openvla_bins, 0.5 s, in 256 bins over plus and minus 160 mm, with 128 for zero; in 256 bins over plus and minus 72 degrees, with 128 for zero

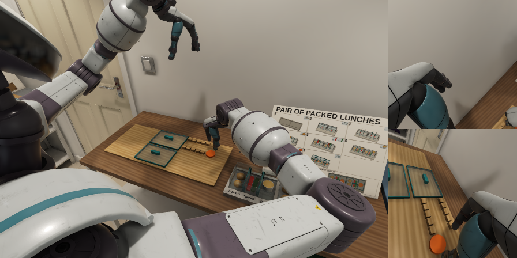R 86 61 1001, 6 82 57, -34 -53 78, 30, tips 21 23 153, 22 94 155, 9 54 93. L -38 -314 865, 5 82 57, -66 45 -60, 119, tips 22 14 152, 30 -130 154, 6 -130 154. Base. Camera 716, -6 -82 -57

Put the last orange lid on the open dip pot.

124 148 147 128 128 128 65 128 128 128 128 128 128 128 128 128 128 128 128 128 128 128 255 128 128 128 128 128 128 128 128 128 128 128 128
